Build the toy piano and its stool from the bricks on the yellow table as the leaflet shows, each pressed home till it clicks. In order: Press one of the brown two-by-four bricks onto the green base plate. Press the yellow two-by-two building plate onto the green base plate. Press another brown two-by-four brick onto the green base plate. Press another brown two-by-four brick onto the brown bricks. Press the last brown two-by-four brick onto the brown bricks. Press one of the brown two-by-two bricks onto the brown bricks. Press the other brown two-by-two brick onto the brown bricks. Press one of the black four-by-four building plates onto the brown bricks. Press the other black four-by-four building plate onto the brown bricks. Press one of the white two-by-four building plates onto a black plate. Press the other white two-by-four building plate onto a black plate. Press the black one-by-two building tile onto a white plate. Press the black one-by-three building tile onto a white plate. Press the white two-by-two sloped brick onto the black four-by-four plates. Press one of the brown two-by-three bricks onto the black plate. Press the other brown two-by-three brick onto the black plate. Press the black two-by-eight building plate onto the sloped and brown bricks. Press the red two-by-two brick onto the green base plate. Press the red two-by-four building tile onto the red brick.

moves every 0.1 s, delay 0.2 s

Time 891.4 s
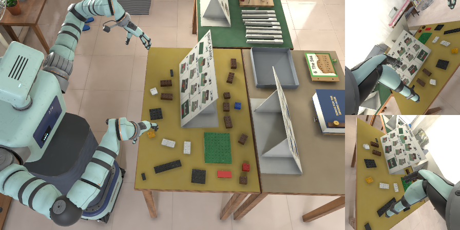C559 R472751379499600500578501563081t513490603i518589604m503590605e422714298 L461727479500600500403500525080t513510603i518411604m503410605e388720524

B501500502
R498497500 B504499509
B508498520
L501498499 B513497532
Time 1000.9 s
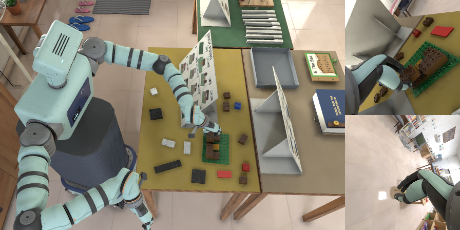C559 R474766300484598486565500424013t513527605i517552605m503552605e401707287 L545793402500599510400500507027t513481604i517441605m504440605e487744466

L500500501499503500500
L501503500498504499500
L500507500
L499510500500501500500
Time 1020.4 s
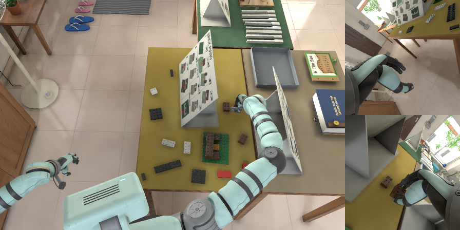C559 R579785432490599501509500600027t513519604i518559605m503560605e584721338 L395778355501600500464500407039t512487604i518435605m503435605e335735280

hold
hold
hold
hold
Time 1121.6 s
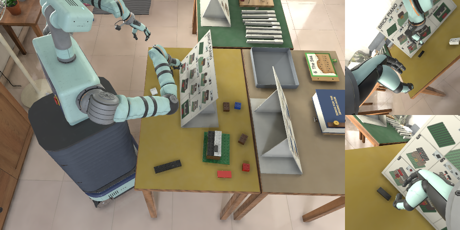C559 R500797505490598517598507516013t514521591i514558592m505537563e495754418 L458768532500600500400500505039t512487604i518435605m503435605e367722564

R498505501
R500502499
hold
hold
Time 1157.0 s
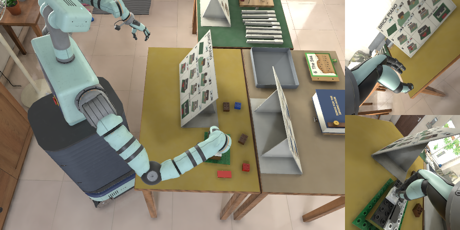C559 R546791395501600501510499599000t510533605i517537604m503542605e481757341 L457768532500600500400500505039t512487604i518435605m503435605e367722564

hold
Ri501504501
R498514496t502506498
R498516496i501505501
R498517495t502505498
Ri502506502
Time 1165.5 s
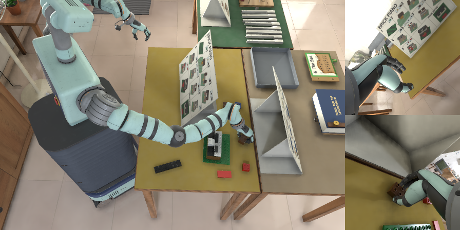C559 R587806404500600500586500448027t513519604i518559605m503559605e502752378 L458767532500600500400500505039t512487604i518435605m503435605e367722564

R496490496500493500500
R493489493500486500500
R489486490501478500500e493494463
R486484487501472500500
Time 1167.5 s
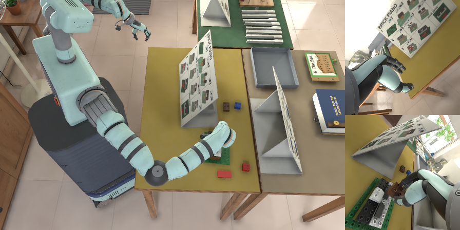C559 R553780395501600499530500595027t513519604i518559605m503559605e485735333 L458767532500600500400500505039t512487604i518435605m503435605e367722564

hold
hold
hold
B497498502
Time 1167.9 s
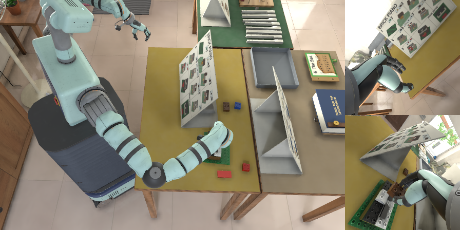C559 R548780395500600499524500597027t513519604i518559605m503559605e484735332 L458767532500600500400500505039t512487604i518435605m503435605e367722564

B492495506
B487491511
B481487516
B475483520
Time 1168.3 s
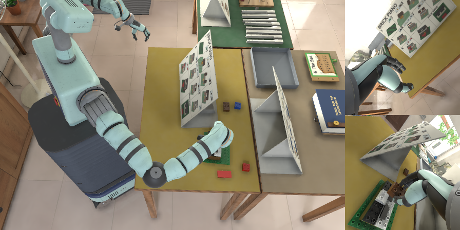C559 R548780395500600499524501597027t513519604i518559605m503559605e484735331 L456768531500600499400500504039t512487604i518435605m503435605e365722562

B471480524
B466476528
B462473531
B458470534
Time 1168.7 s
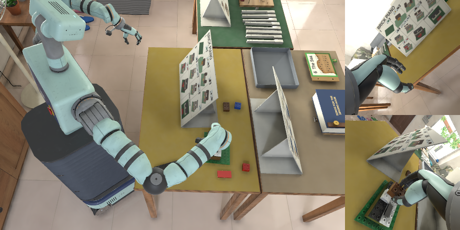C559 R545780392500600499518501598027t513519604i518559605m503559605e485734325 L445767523500600500400500498039t512487604i518435605m503435605e352722549

B454467537
B451465540
B449463543
B447461545
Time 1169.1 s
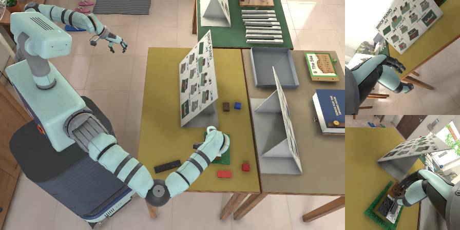C559 R540780388500600499509501600027t513519604i518559605m503559605e487734314 L429768510500600500401500489039t512487604i518435605m503435605e332722523

B445460546
B444460546
B443459547
B443458547
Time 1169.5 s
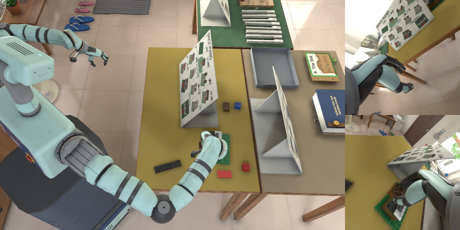C559 R535780382500600499495501600027t513519604i518559605m503559605e492735302 L408767487500600500403500476039t512487604i518435605m503435605e309722486

B443459547
B445460546
B446461545
B448463543
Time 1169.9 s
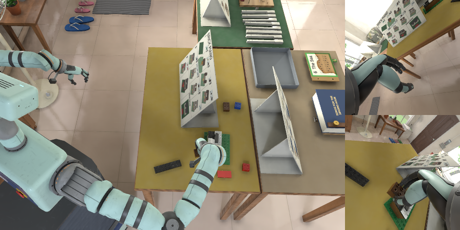C559 R529780373500600500479501598027t513519604i518559605m503559605e499735288 L386767455500600500408500460039t512487604i518435605m503435605e291722444

B450464541
B454466538
B458470535
B461473532
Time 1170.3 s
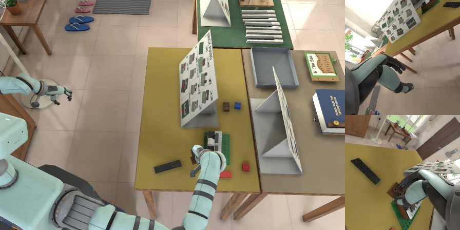C559 R525780365500600500466501594027t513519604i518559605m503559605e507735278 L373767428500600500415500448039t512487604i518435605m503435605e280722403

B465475529
B470478525
B474482520
B479486516
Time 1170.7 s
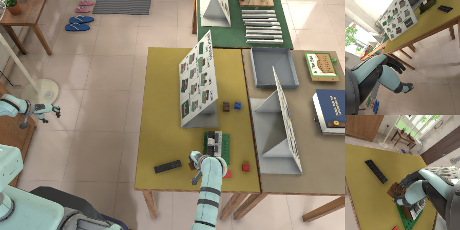C559 R523780359500600500456500590027t513519604i518559605m503559605e514735270 L366767406500600500420500439039t512487604i518435605m503435605e275722372

B485490512
B491494508
hold
B499495504
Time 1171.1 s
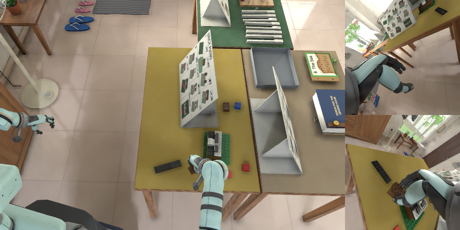C559 R523780355500600500452500588027t513519604i518559605m503559605e518735266 L363767394500600500423500436039t512487604i518435605m503435605e274722355

B500487509
B501477515
B501468521
B500459527
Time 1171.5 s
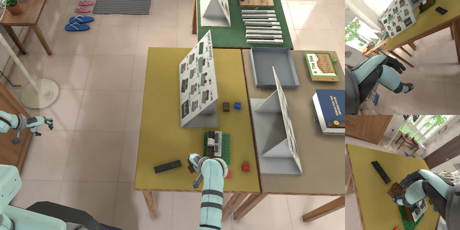C559 R523779357501600499450501587027t513519604i518559605m503559605e521735267 L362768392501600500425500434039t512487604i518435605m503435605e276722351

B501452532
B502446537
B502440540
B502436542
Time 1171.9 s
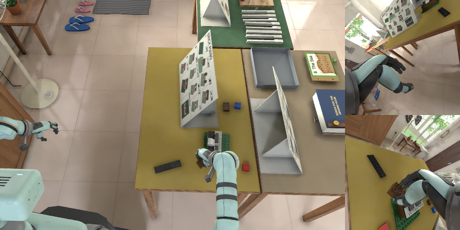C559 R534780363500600500443500582027t513519604i518559605m503559605e538735274 L371767385500600500431500428039t512487604i518435605m503435605e287722339

B502435544
B502434545
B502435544
B502437542
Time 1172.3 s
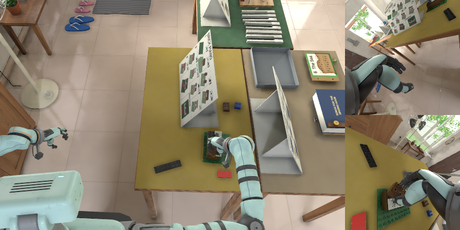C559 R548780377500600500433501574027t513519604i518559605m503559605e564735289 L383767378500600500441500420039t512487604i518435605m503435605e306722320

B502442539
B501447536
B501453531
B501461526
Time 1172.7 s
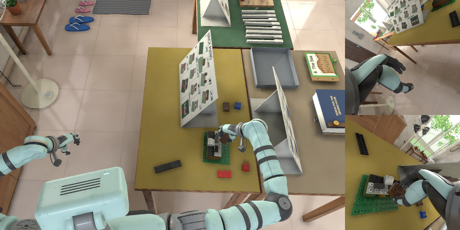C559 R561780393500600500424500565027t513519604i518559605m503559605e588735308 L397767372500600500452500412039t512487604i518435605m503435605e328722304

B500470521
B500479514
B500489507
hold
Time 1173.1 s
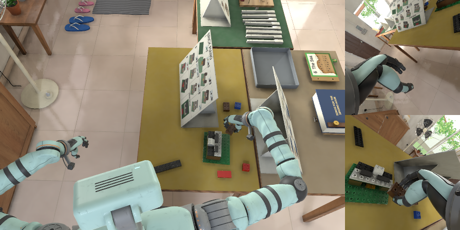C559 R567780403500600500418500558027t513519604i518559605m503559605e602734321 L407767369500600500459500409039t512487604i518435605m503435605e343722295

hold
hold
hold
hold
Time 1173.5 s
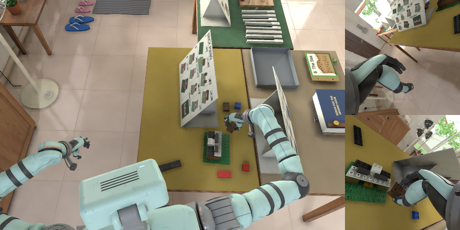C559 R567780405501600500418501557027t513519604i518559605m503559605e604734323 L407767368500600500460500408039t512487604i518435605m503435605e345722294

hold
hold
hold
R492495492500496500500
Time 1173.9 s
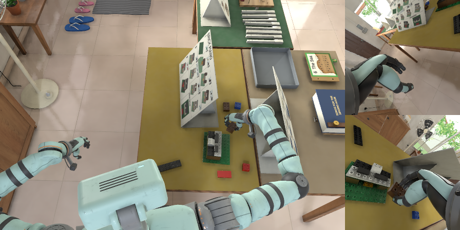C559 R568780405500600500418500557027t513519604i518559605m503559605e604735323 L408767368500600500460500408039t512487604i518435605m503435605e345722294

R485494484500490500500
R476496475500484500500
R467499468500479501500
R464504465500476501500
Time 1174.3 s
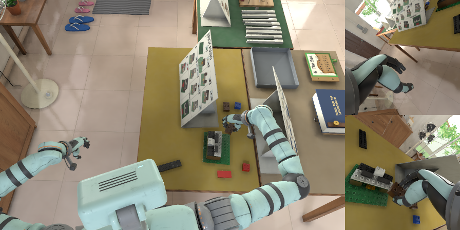C559 R565779402501600500414501551027t513519604i518559605m503559605e604734322 L407767368500600500460500408039t512487604i518435605m503435605e345722294

R465509465500477501500
R473510473500483501500
R483509482500488501500
R491508491
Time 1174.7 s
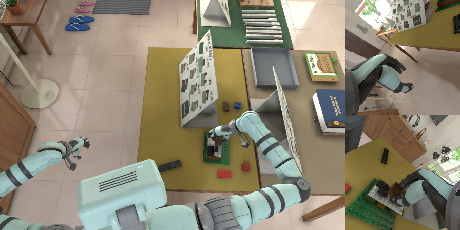C559 R550781387500600501402500519027t513519604i518559605m503559605e604736320 L407767368500600500460500408039t512487604i518435605m503435605e345722294

R497507496499498500500
R499506498
R500504499
hold
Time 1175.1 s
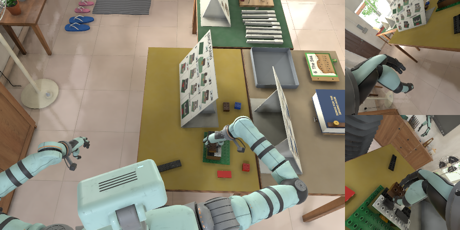C559 R545786383500600501400500508027t513519604i518559605m503559605e604739320 L407767368500600500460500408039t512487604i518435605m503435605e345722294

hold
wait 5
R497500499499500501500
R495503499498500501500
R497507499
